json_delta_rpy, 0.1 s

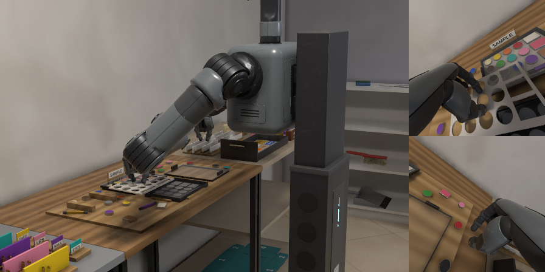R 507 -387 130, -1 -1 -100, 100 -8 -1, 3, tips 17 32 124, 25 60 125, 6 44 75, -13 40 67. L 502 70 74, 1 0 -100, -97 -25 -1, 13, tips 16 -26 123, 25 -65 124, 6 -45 65, -13 -42 57. Base. Camera -609 1496 611, 50 -84 -21, -86 -51 -1

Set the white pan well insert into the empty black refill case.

{"left": {"position": {"x": -11.9, "y": -18.8, "z": 0.4}, "rotation": {"roll": -0.2, "pitch": -0.1, "yaw": 0.0}, "grip": 0.01}}
